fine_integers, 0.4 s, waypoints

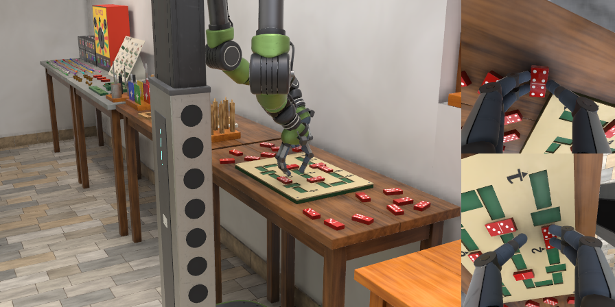R 237 -55 861, -1 0 -100, -100 3 1, 34, tips 0 -26 145, 12 25 147, -12 25 147. L 425 270 831, 0 0 -100, 34 -94 0, 23, tips 0 21 145, 12 -19 147, -12 -19 147. Base. Camera -585 -1649 1452, 34 90 -29, 93 -36 -2
23706,-5502,86086,21822,-22534,-137,3444,0,-2629,14537,1151,2508,14671,-1152,2542,14689,42514,27023,83144,-30920,-5485,-81,2325,0,2097,14541,1151,-1938,14689,-1152,-1938,14680,0,0,0

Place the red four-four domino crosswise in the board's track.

31861,-14771,86739,14857,-27667,-74,3590,0,-2632,14535,1151,2520,14666,-1151,2552,14684,35730,21016,86816,-31105,-4302,-4,760,0,1217,14212,1151,-1157,14478,-1152,-1157,14470,-6,2,0
